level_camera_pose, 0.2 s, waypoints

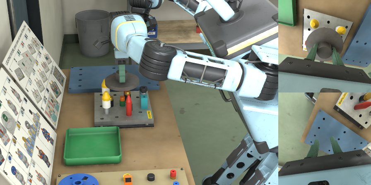R 2 718 1760, 0 100 0, -66 0 -75, 38. L -66 726 1517, 0 100 0, -9 0 100, 44. Base. Camera 855, 0 46 89, 100 0 0
R501679690500600500434500425038 L484682629500600500491500600044 B500500500

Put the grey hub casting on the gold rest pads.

R501679690500600500435500424038 L484682629500600500491500600033 B500499500
